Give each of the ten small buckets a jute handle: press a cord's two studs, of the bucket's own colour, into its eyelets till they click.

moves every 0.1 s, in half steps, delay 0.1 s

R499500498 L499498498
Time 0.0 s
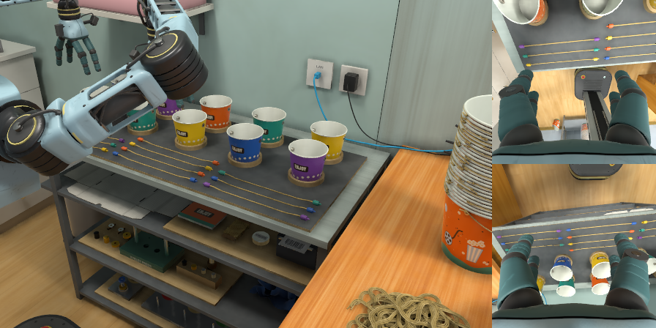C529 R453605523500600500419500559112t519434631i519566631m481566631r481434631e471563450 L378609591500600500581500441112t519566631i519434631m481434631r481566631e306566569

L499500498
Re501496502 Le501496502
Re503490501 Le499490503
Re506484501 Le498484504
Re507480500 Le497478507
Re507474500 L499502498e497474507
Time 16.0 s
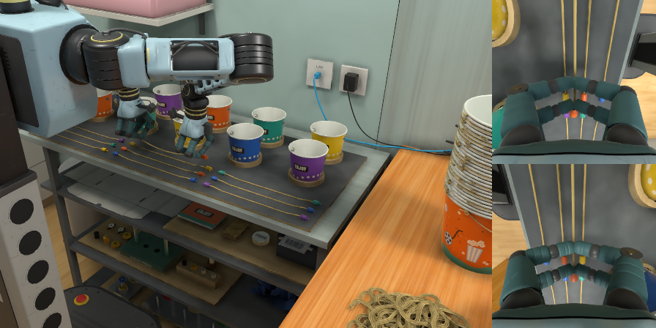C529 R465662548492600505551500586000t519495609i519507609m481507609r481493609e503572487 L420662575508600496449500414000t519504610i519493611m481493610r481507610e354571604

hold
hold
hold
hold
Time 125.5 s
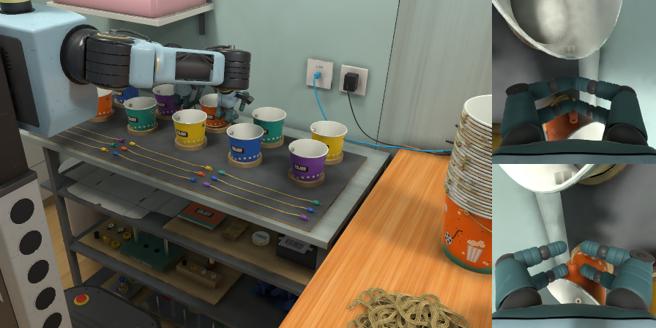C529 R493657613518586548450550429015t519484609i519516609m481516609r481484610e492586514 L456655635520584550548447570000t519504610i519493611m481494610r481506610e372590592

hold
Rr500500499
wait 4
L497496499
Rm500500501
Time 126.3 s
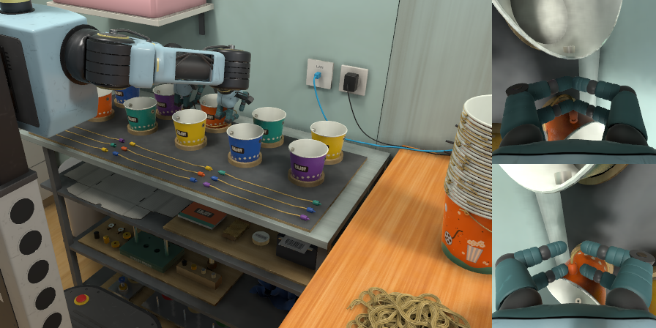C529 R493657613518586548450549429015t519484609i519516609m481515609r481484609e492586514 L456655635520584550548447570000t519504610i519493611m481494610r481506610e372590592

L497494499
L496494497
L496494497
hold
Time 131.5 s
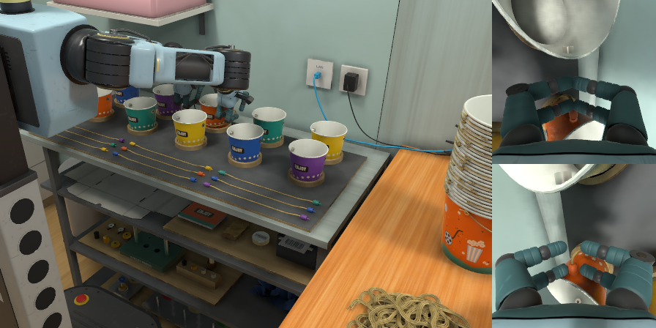C529 R493657613518586548450549429015t519484609i519516609m481516609r481485609e492586514 L456655635520584550548447570000t519504610i519493611m481494610r481506610e372590593

L492500502
R500498496 L492502502
R501498497r500499500 L492500502
R501498497 L493500504
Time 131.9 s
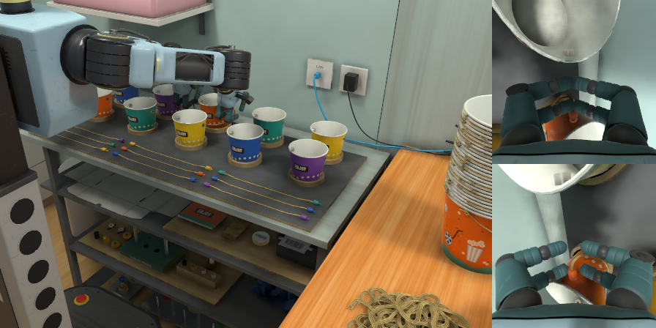C529 R493657613518586548450550429015t519484609i519516609m481516609r481485609e492586514 L455655635520584550548447570000t519504610i519493611m481494610r481506610e371590593

L493500504
hold
R499498498
hold
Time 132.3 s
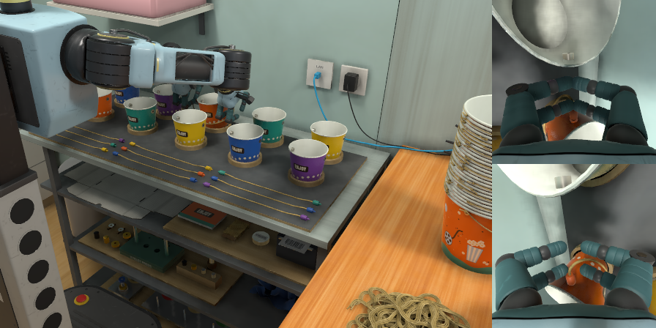C529 R493657613518586548450550429015t519484609i519516609m481516609r481484609e492586514 L455655636520584550548447570000t519504610i519493611m481494610r481506610e370590593

hold
hold
hold
hold
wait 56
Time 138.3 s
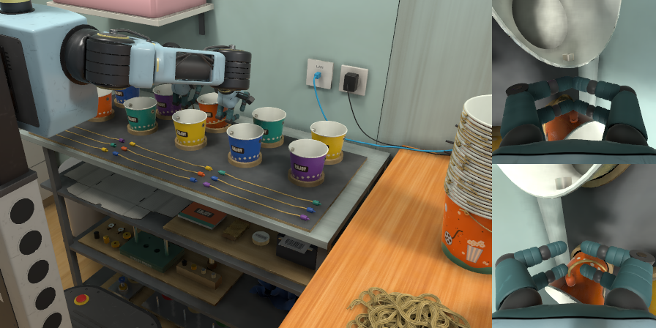C529 R493657613518586548450550429015t519484609i519516609m481516609r481484609e492586514 L455655636520584550548447570000t519504610i519493611m481493610r481506610e370590593

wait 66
R501498497t500496500i500504500m500504500r500496500
R504498495
Rr500497500
R503498494
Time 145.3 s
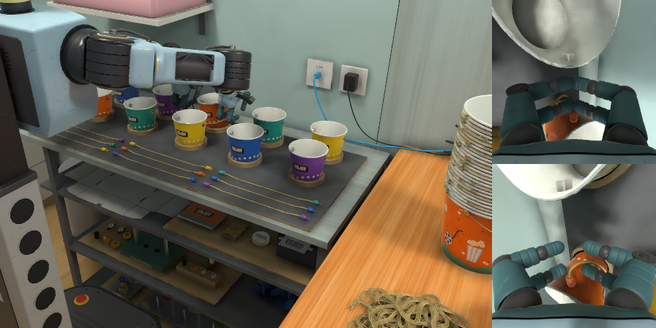C529 R494657612518586548450550429022t519481609i519519609m481519609r481481609e492586513 L455655636520584550548447570000t519504610i519493611m481493610r481506610e370590593

hold
L498498496503500501500
L500498496504498503500
L502498495505498504500
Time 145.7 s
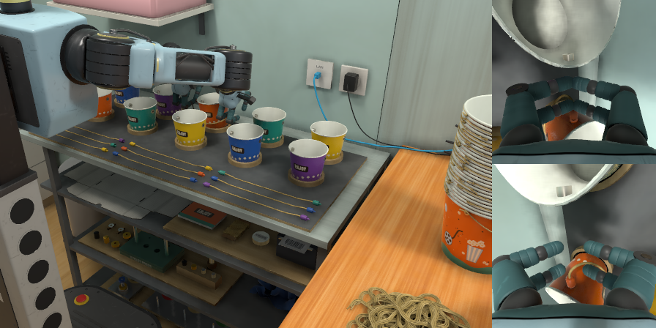C529 R494657612518586548450550429023t519480609i519519609m481520609r481480609e493586513 L455655636519584550549447570000t519504610i519493611m481493610r481506610e371590593

L502498495504496507500
L502498495504496507500
L502498495504496507500
L502498495504496507500
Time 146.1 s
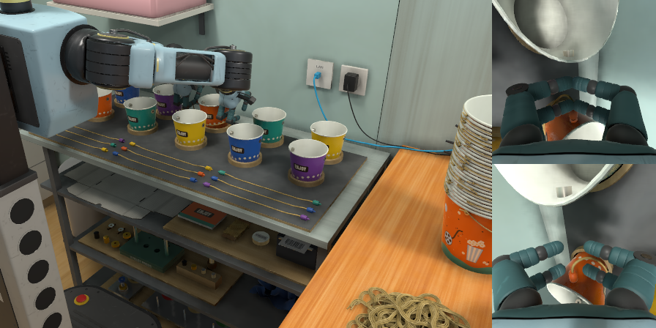C529 R494657612518586548450550429023t519480609i519519609m481520609r481480609e493586513 L455655635515584553549448570000t519504610i519493611m481493610r481506610e374590591

L502498495
L500498496503498505500
hold
hold
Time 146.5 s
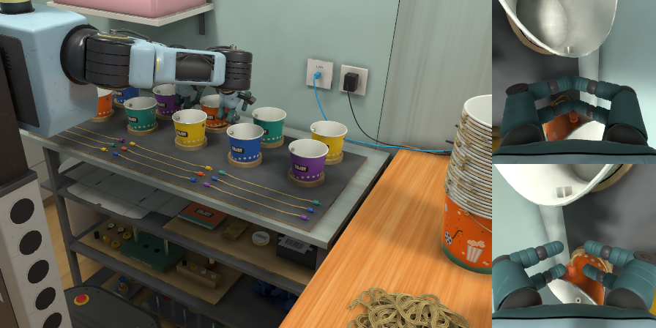C529 R494657612518586548450550429023t519480609i519519609m481520609r481480609e493586513 L456655635512583554550448569000t519504610i519493611m481493610r481506610e376590589

hold
hold
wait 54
R496498502500498500500t500501500i500499500r500501500
R494498506500496500500t500503499i500496498m500497499r500504498
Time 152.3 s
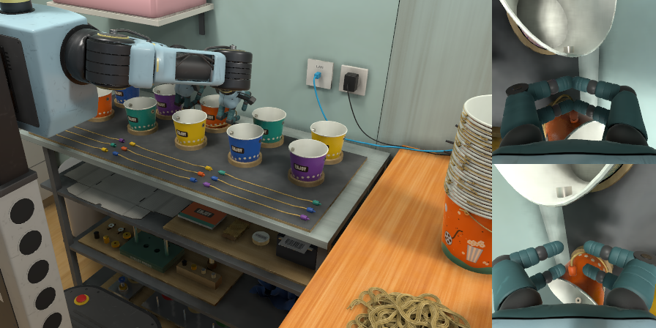C529 R494657612518586548450550429023t519480609i519519609m481520609r481480609e493586513 L456655635512583554550448569000t519504610i519493611m481493610r481506610e377590589

R493498508500494500500t500503500i500498500m500498500r500502500
R491498509500492500500t500502499i500497499m500497499r500503499
R493498508t500500501i500500501m500500501r500500501
R494498506500494500500t500505501i500496501m500496501r500504501
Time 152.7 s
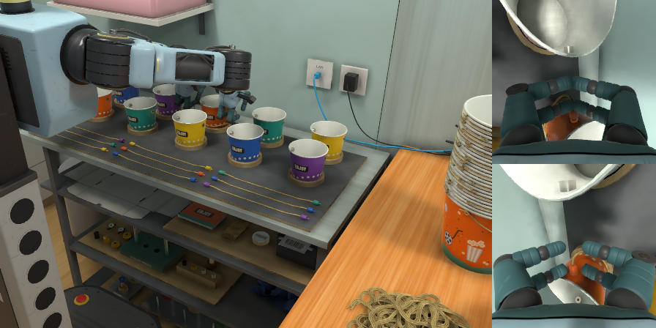C529 R494657613516586548452549427017t519483609i519517609m481517608r481483608e492586514 L456655635512583554550448569000t519504610i519493611m481493610r481506610e377590589

Ri500496501m500496501r500504501
Rt500505500i500495500m500495500r500505500 L497498499501500502500
Rt500506499i500495500m500495500r500505500 L497496499502500504500
Rt500506500i500495500m500495500r500505500 L499496498503500505500
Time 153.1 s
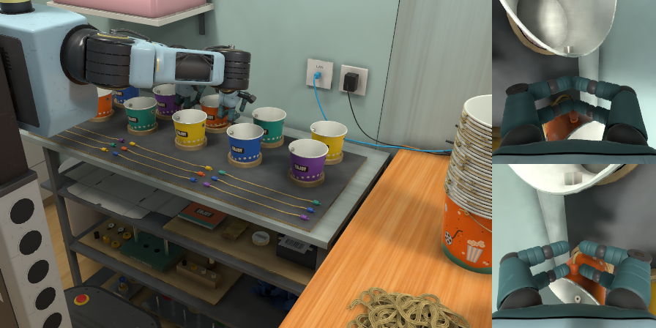C529 R493657614515586548453549426008t519488610i519512609m481513609r481487609e492586514 L456655635511583554550448569000t519504610i519493611m481493610r481506610e377590588

Rt500505500i500495500m500500499r500500499
Rt500504500i500495500m500501499
Rt500501499i500499499m500497498r500503498
Rt500501498i500498497m500494497r500506497
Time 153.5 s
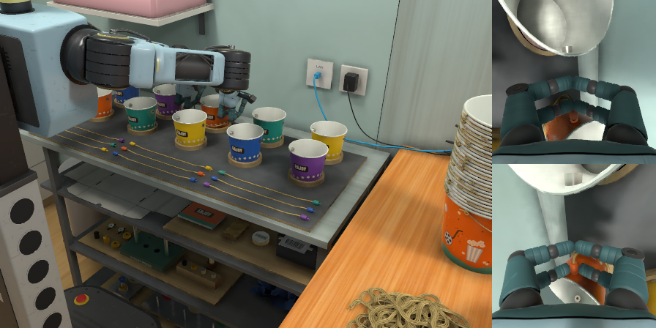C529 R493657614515586548453549426000t519494610i519508610m481513609r481487609e492586514 L456655635509583555551449569000t519504610i519493611m481493610r481506610e378590587

Rt500502498i500497497 L496498497
Rm500494497r500506497
Ri500497498
Rt500502499
Rt500501499i500499499m500496498r500504498
hold
hold
hold
Ri500498499
hold
hold
Rt500500499i500499499
hold
hold
Rt500501500i500498499
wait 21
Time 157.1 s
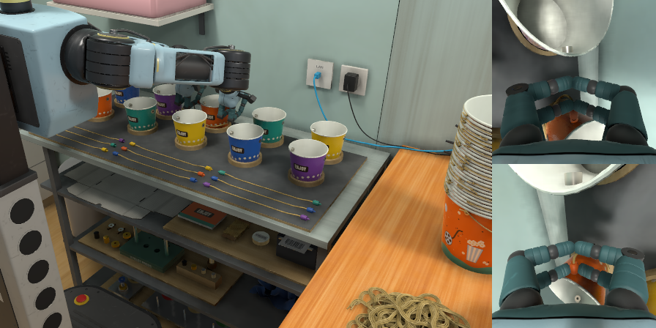C529 R493657614515586548453549426000t519494608i519507608m481512610r481488610e492586514 L456655635509583555551449569000t519504610i519493611m481494610r481506610e378590588

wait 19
R496498500 L498498496t500495496i500509494m500507495r500494496
L500498496t500492494i500513490m500511491r500490492
R494498501 L503498494t500490491i500517485m500515487r500486488
R492498502 L505498493t500490491
R490498503e495496507 L507498492
R488498504e494496510 L509498491
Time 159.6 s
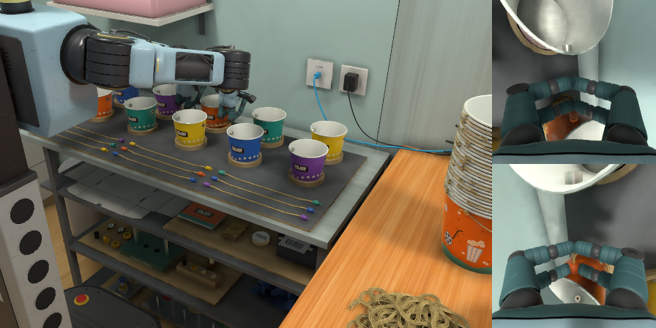C529 R493657614515586548453549426000t519494608i519507608m481512610r481488610e492586514 L456655635509583555551449569000t519503609i519493611m481494610r481505609e378590587

R485498506e493496508 L510498488
R485498506e492500511 L510498488
R483498507t500504497i500494496m500491494r500509494e492500511 L511498487
R482498505t500507494i500489492m500486490r500514490
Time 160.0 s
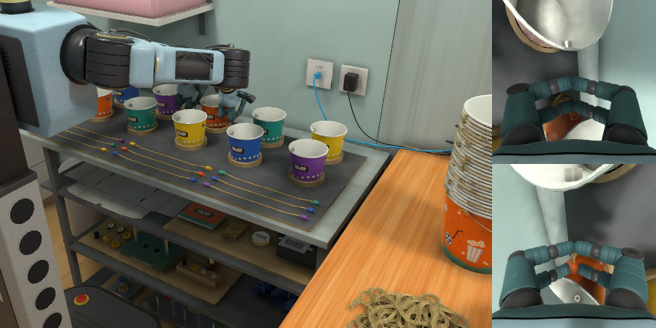C529 R493657614515586548453549427000t519494608i519507608m481512609r481488610e492586515 L457655634509583555551449569000t519503609i519493611m481494610r481505609e380590586

R482498505t500508494i500488490m500485489r500516488
Ri500489491
R483498507
hold
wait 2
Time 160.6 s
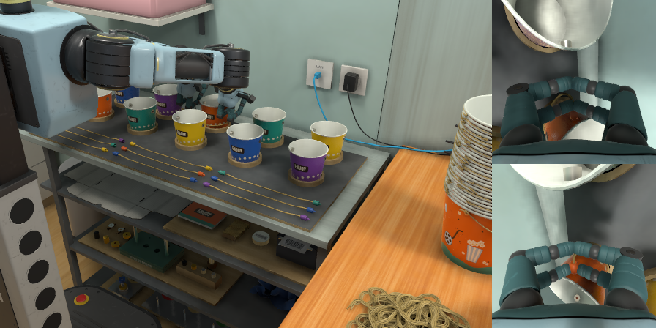C529 R493657614515586549453549427000t519495607i519506607m481511609r481489609e492586515 L457655634509583555551448569000t519503609i519493611m481494610r481505609e380590586

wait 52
R484498504 L508496489
R488498504t500503497i500494494m500490492r500511492 L504496491t500495494i500512489m500510490r500491491
R492498502t500495500i500503499m500498497r500502497 L500496496t500504498i500501495m500500496r500501497
R497496499t500489502i500510502m500505500r500495500 L496496497t500511500i500492498m500492499r500509500
R502492495498502496500t500489502i500511502m500506500r500494500 L493494499500500496500t500511501i500491499m500491499r500510500
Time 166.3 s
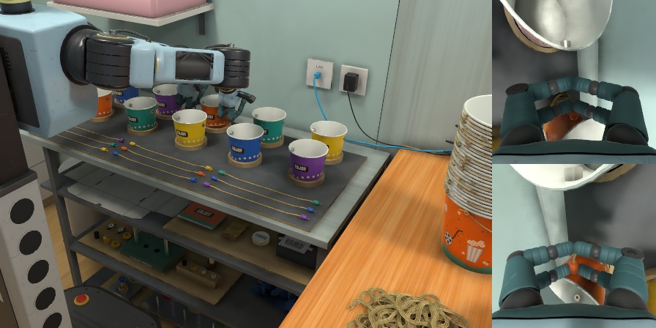C529 R493657614514586549453549427002t519490608i519509607m481512608r481487609e492586515 L457655634510583555551448569000t519508608i519492609m481491609r481508608e379590586

R510486488498502492500m500506501r500494500 L490490498497498490500m500492499r500510500
R516476480497502486500 L486482499492498481500r500505500
R518464474499500480500m500501500r500499500 L486474494489500472500m500499500r500502500
R514454467502500478500 L482464487489502467500r500500501e428488557
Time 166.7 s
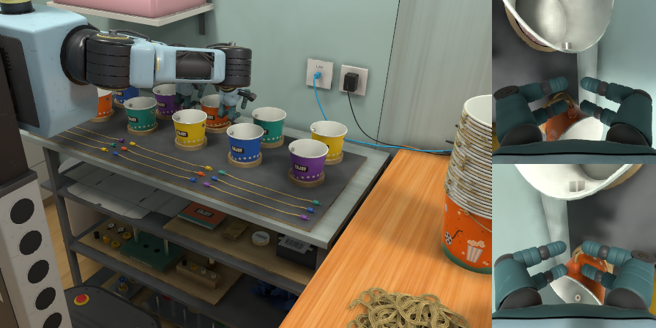C529 R495654612519586548456551426018t519483609i519517609m481518609r481482609e493584513 L456653634516583553547447570014t519516609i519485609m481483609r481516609e374589591

R508450460508500477500t500501500i500499500 L477458478495504469500
R491448437516498478500t500503498i500496498m500497498r500503498 L461450457507510476500r500499500
R473446415520494478500t500501500i500499500m500499500r500501500 L445448434518518483500
R458450391513484477500t500502498i500496498m500496498r500504498 L429450413522528495500
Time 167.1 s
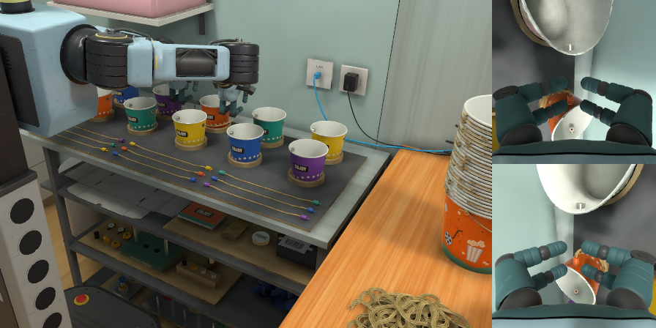C529 R495646604529579553463561430014t519485608i519515608m481516608r481484608e498580503 L452646629530579553541439568015t519516609i519485609m481484609r481516609e360587600

R447454376501472477500t500499501i500500501m500500501r500501501 L418456398519536510500
R443462367479452473500i500501501m500500501e527462402 L410464387514552531500
R439470365462434468500t500499501 L408470384510568549500e448446521
R433480375452422465500 L406480392509580559500
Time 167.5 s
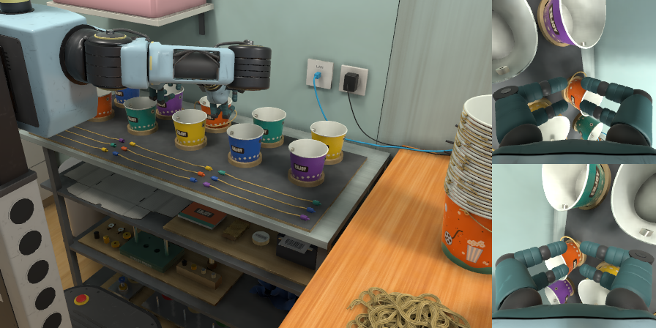C529 R487639584529578556488561422015t519484609i519515609m481515609r481485609e503575487 L439639612536578552562439549015t519516609i519485609m481484609r481516609e348582605

R425488393449416464500 L404488406508584562500
R408498418452414465500 L394498425508586562500
R390504439453412468500 L386506443508588557500
R373510457456410469500 L375512458509590554500
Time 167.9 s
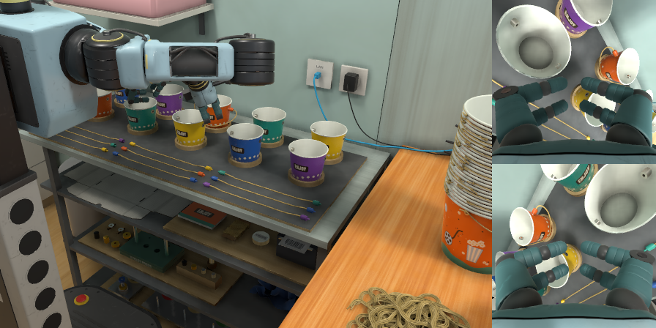C529 R476638570523585548530540414015t519484609i519516609m481516609r481485609e504572482 L426638600531585542590459515015t519516609i519485609m481484609r481516609e342575607

R360514471457408471500e484480597 L368516469507592551500
R355520483461406473500e473480619 L364518480505592547500
R355522491463404477500e459478631 L365520486504594546500
R361524499466402479500e450486627 L372522494502596542500
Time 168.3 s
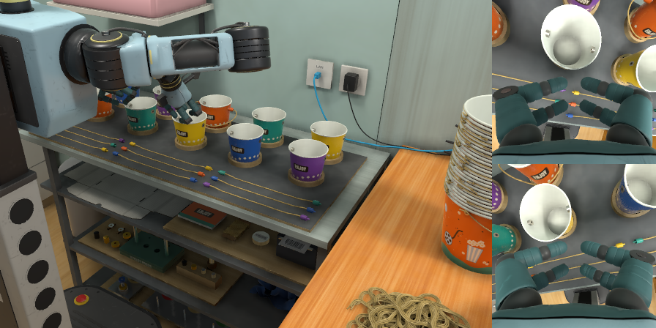C529 R455641566516591537573514434015t519484609i519516609m481516609r481485609e502569495 L406641595526591532593484467015t519516609i519485609m481484609r481516609e326570607

R368524503467400481500e443490619 L379524499503600539500
R370528508469396485500e434496615 L379528503499606537500e384492453
R371530513470390487500 L378532506498610535500e384508444
R369534513470386491500 L374536511496614531500e384518431
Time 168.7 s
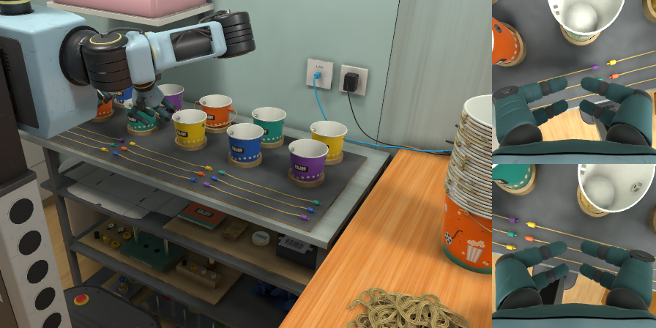C529 R431646567507597525599495489015t519484609i519516609m481516609r481485609e490567519 L384645595520596518558504419015t519516609i519485609m481484609r481516609e302568599

R372538514474384494500 L373540513495616528500e389530423
R380540512476388497500 L380542514493612524500e407532423
R395540511482396500500 L393542512492606520500
R420540507486412503500 L417540506494590514500
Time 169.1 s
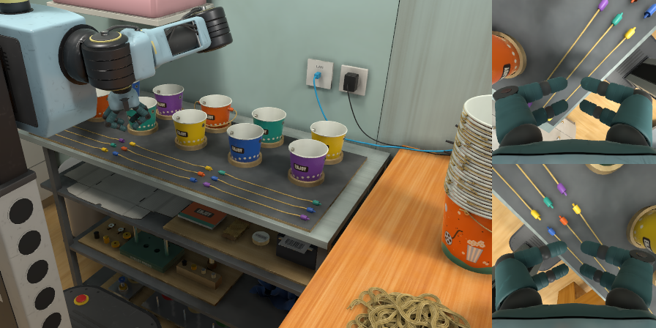C529 R411652569499599512587494549015t519484609i519516609m481516609r481485609e477569533 L365652597514599505500505400015t519516609i519485609m481484609r481516609e286572587

R446540501490426503500 L440538503495576512500
R470540498493442504500 L467538497498558508500
R486542496495454503500 L485540497498546505500
R494542497497464504500 L495542496497536504500
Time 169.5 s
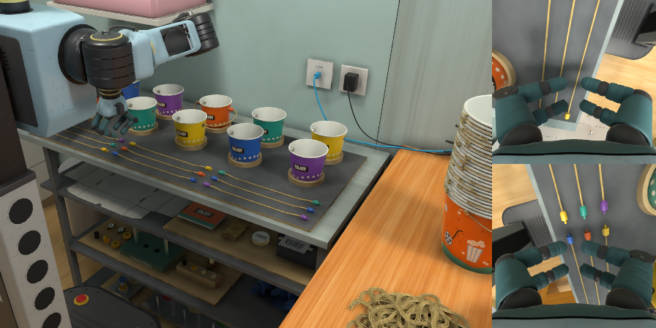C529 R404658569495600506564499577015t519484609i519516609m481516609r481485609e471574537 L357658597509600498464502407015t519516609i519485609m481484609r481516609e283574585

R498542496499472503500 L499540498499530503500
R501534497500478500500 L501534497498524501500
R501528497500484500500 L501526497500516500500
L501516497500510500500
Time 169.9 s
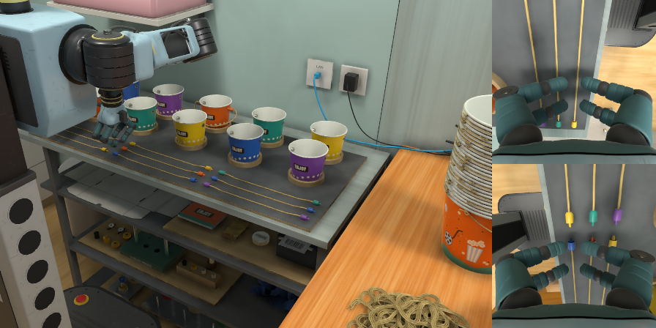C529 R404664569493600504553500585015t519484609i519516609m481516609r481485609e470577537 L357664597508600496451500413015t519516609i519485609m481484609r481516609e286574587

R501508497
hold
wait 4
R503500496 L504500498
hold
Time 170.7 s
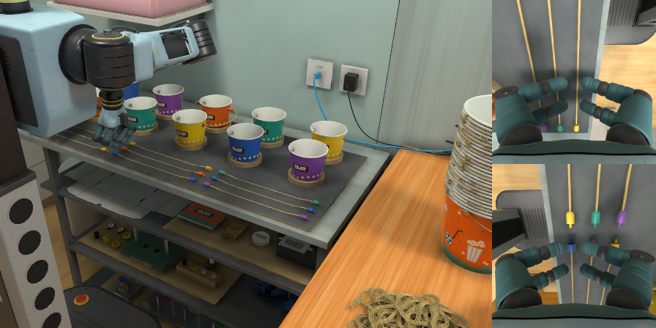C529 R404666569493600504551500586015t519484609i519516609m481516609r481485609e470578537 L357666597508600496449500414015t519516609i519485609m481484609r481516609e286575588

hold
hold
hold
B500504500
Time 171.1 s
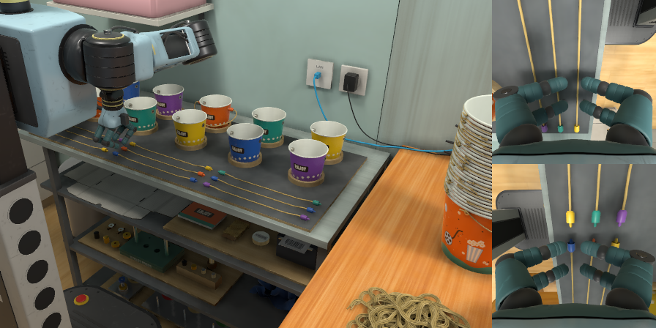C529 R404666569493600504551500586015t519484609i519516609m481516609r481485609e470578537 L357666597508600496449500414015t519516609i519485609m481484609r481516609e287575588

B499515500
B498530501
B498541501
B498543501
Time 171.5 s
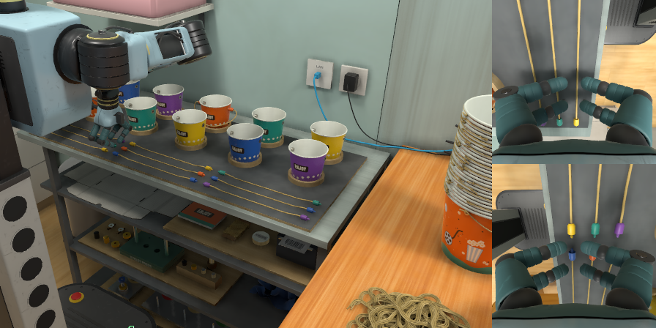C529 R396666573493600504551500586015t519484609i519516609m481516609r481485609e461578542 L349665601507600496449500414015t519516609i519485609m481484609r481516609e277575593

B498537501
B499523501
hold
hold
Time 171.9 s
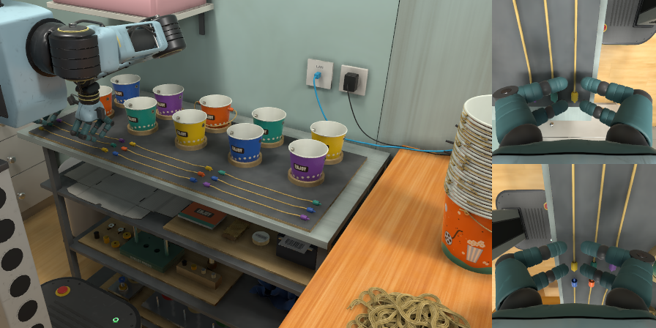C529 R384666579494600504551500586015t519484609i519516609m481516609r481485609e452578547 L337666607508600495449500414015t519516609i519485609m481484609r481516609e268575598

hold
hold
hold
hold
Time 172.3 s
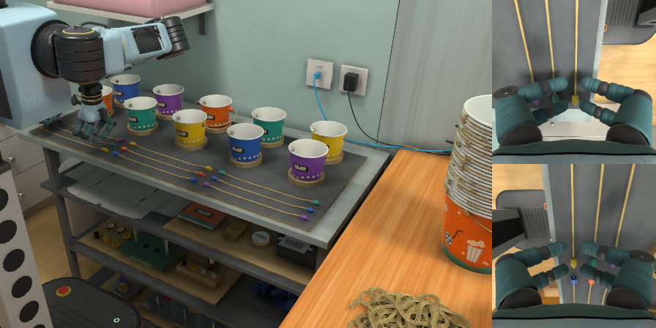C529 R386666578493600504551500586015t519484609i519516609m481516609r481485609e452578547 L339666606508600496449500414015t519516609i519485609m481484609r481516609e268575597

hold
hold
hold
hold
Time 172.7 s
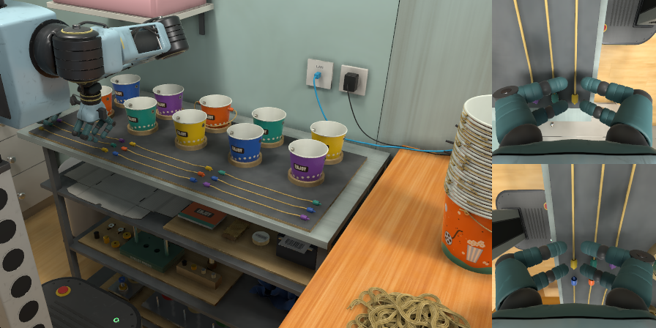C529 R386666578493600504551500586015t519484609i519516609m481516609r481485609e452578547 L339666606508600496449500414015t519516609i519485609m481484609r481516609e268575597

hold
hold
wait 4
R501510497 L501508497
R501520497 L500520496
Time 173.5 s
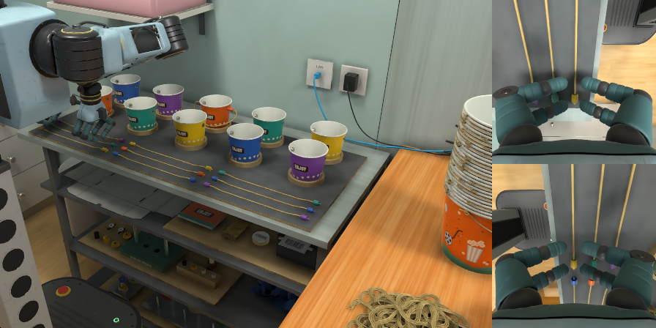C529 R386666578493600504551500586015t519484609i519516609m481516609r481485609e452578547 L339666606508600496449500414015t519516609i519485609m481484609r481516609e268575598

R501532497 L502532495
R501538497501502502500 L502540495e518516513
R503538496 L502538495e515514512
R503534496 L502532495e511516508
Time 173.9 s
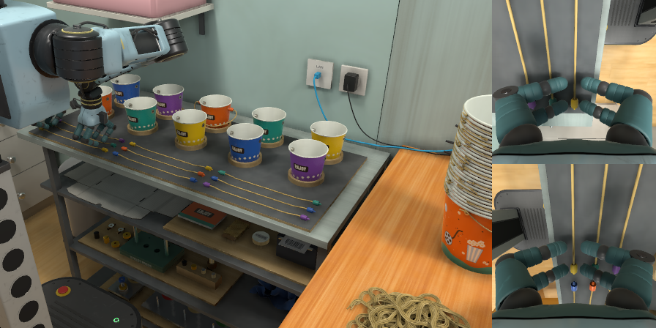C529 R386671578493600504551500586015t519484609i519516609m481516609r481485609e451581547 L339671606508600495449500414015t519516609i519485609m481484609r481516609e271576599

L502520495e507510505
R501512497 L500510496500502500500
R501504497
Rt500505500i500495500m500495500r500505500 Lt500495500i500505501m500505501r500496501
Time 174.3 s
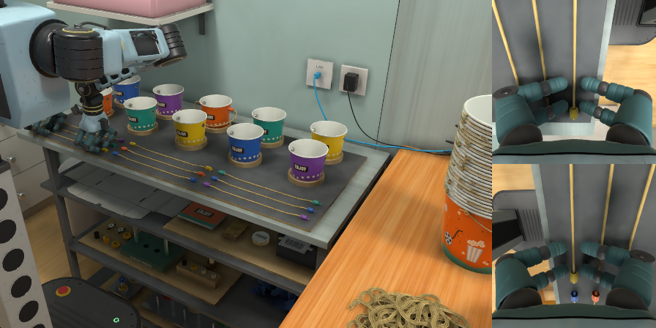C529 R386674578492600504551500586015t519484609i519516609m481516609r481485609e451582547 L339674606508600496449500414015t519516609i519485609m481484609r481516609e271578600

hold
Rt500505500i500495500 Lt500495500i500505500r500496501
Rt500505500i500495500m500495500r500505500 Lt500495499i500505499m500505500r500495500
Rt500505500i500495500 Lt500495500i500505500m500505500r500495500
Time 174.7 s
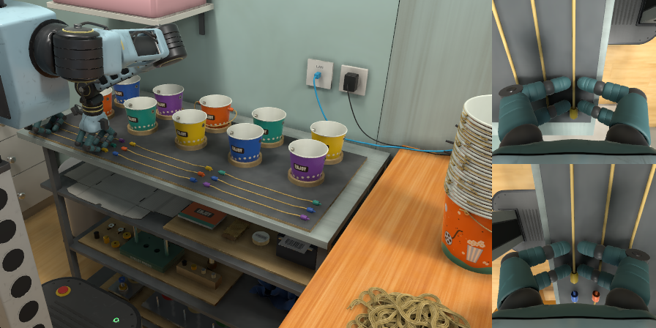C529 R386674578493600504551500586005t519490609i519511609m481511608r481489609e451582547 L339674606507600496449500414004t519510609i519489609m481488609r481512609e271578600

Rt500505500i500495500m500496501r500504501 Lt500495500i500505500m500505500r500495500
Rt500505500i500495500m500496501r500504501 Lt500495500i500505500m500504500r500496500
Rt500505500i500495500m500496501r500504501 Lt500495500i500505500m500505501r500496501
Rt500506499i500494499m500495500r500505500 Lt500494499i500506499m500505500r500495500
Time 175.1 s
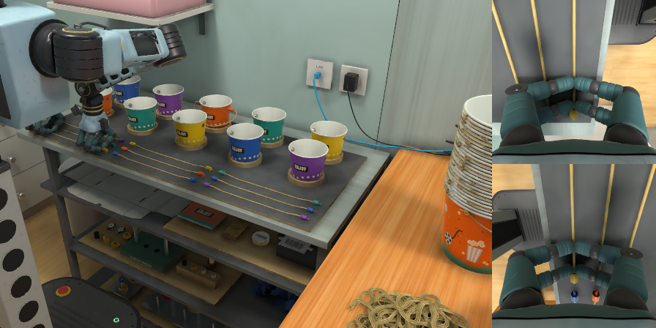C529 R386674578493600504551500586000t519495610i519507610m481508609r481492609e451582547 L339674606507600496449500414000t519505610i519493610m481492609r481508609e271578600

Ri500493498m500494499r500506499 Lt500497499i500505498m500501500r500499500
Rm500494499r500506499 Lt500496496i500506495m500504497r500496497
Rt500504496i500495495m500497497r500503497 Lt500495495i500508493m500505496r500494496
Rt500506495i500492493m500494495r500506495 Lt500495496i500508494
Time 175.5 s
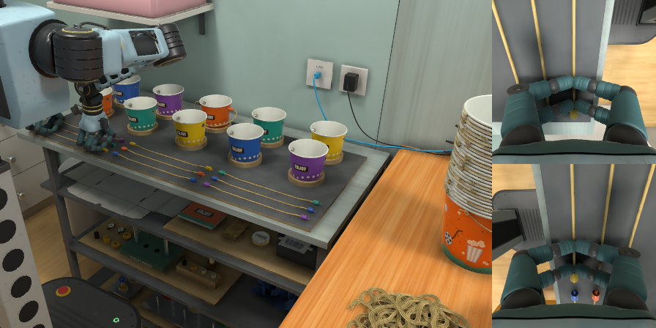C529 R386674578493600504551500586000t519496612i519507613m481507611r481493611e451582547 L339674606507600496449500414000t519504611i519493611m481493609r481508609e271578600

Lm500505497
R501502497t500505496
R500496496m500495497r500505497 L498494496
R499488494 L499488494
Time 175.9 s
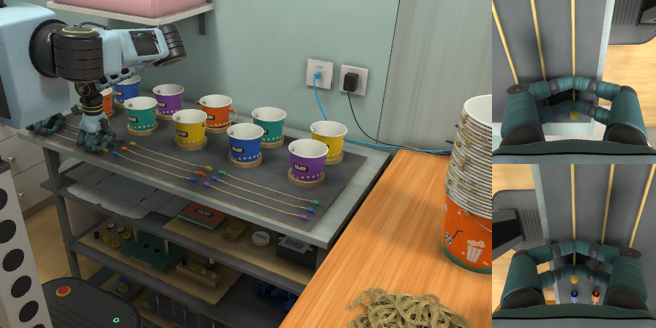C529 R386674578493600504551500586000t519496611i519507611m481507609r481493609e451582547 L339674606507600496449500414000t519504610i519493611m481493609r481507609e271578600

R496478493 L499478494
R496468493t500504497i500493496m500496498r500504498 L499468494t500496497i500506496m500504498r500496498
R498458496i500494496 L502458495r500497498
R498452501 L504452498
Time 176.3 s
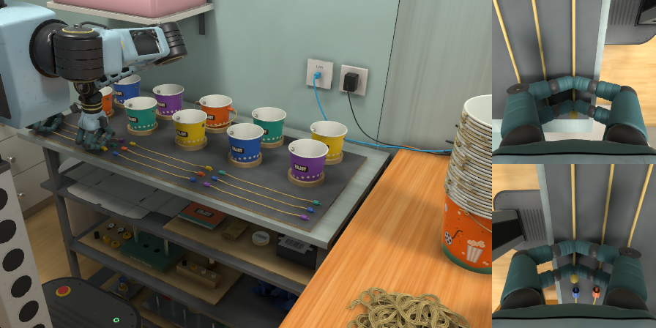C529 R386671578492600504552500586000t519496611i519507612m481507610r481493610e452580547 L339671605508600495449500414000t519504610i519493611m481493609r481507609e269577598

R500452504500498500500 L506452499i500506496
R500458504 L505458502
R499470503i500493495 L504470500i500507495r500496497
Rm500495497r500505497 Lm500505497r500495497
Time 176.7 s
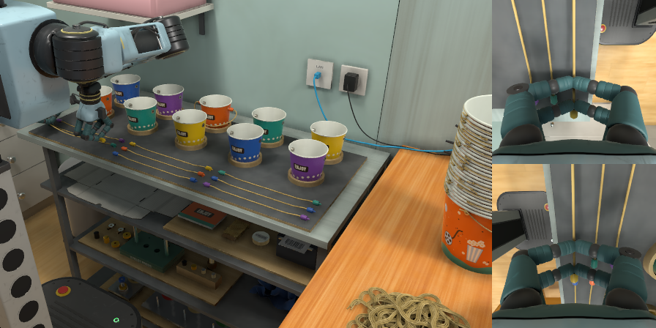C529 R385664578492600504551500586000t519496611i519507612m481507610r481493610e453576547 L339664605508600495449500414000t519504610i519493611m481493610r481507610e267575597

Rt500505496 Lt500495497
Ri500492494m500494496r500506496
hold
R501500497
hold
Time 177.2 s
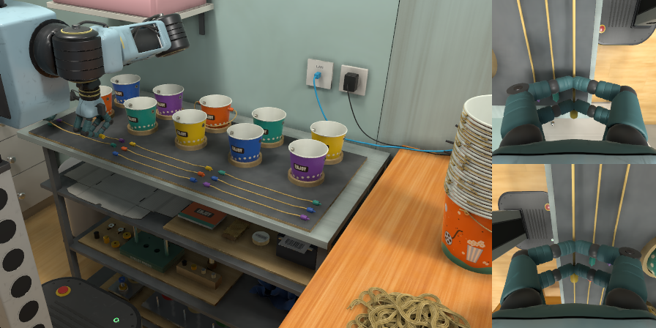C529 R385662578492600504551500586000t519496611i519507611m481507610r481493610e453576547 L340662605508600495449500414000t519504610i519493611m481493610r481507610e267575596

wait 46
R505490497504510500500 L507490496504498498500
R513480495508522498500 L512480493509498495500
R523468492512536498500 L522468486512498493500
R532460488515548499500 L529460482516498492500
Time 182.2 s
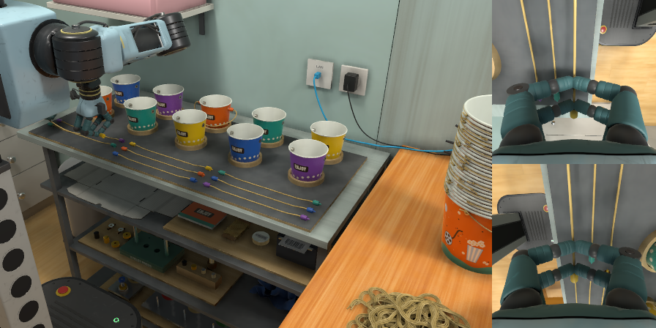C529 R386661578493600507556498583000t519496611i519507611m481507610r481493610e454575546 L341661605509600498449503414000t519504610i519493611m481493610r481507610e267575596

R542458485515558499500 L540460477516498492500
R554460483514566501500 L550460476518496491500
R576462480513576502500 L569464472517498493500
R597464478513584507500 L591464470517498493500e580492566
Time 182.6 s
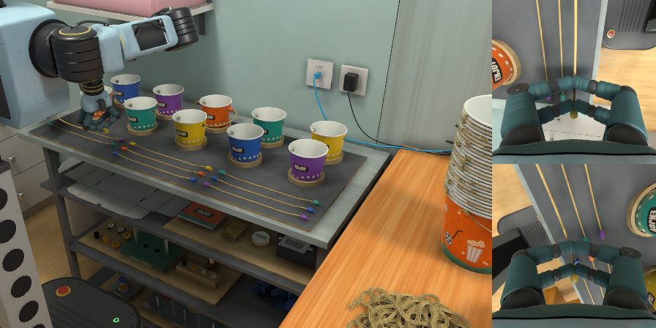C529 R393655577497599517579492561000t519496611i519507611m481507610r481493610e459571542 L347655602513599507451512414000t519504610i519493611m481493610r481507610e267575597

R626464476514594509500 L615466466517498493500
R646464472515602512500 L634466467517498493500
R661466471515608515500e592486358 L649468466517496493500
R667470468516612517500e582494343 L656472465517496493500
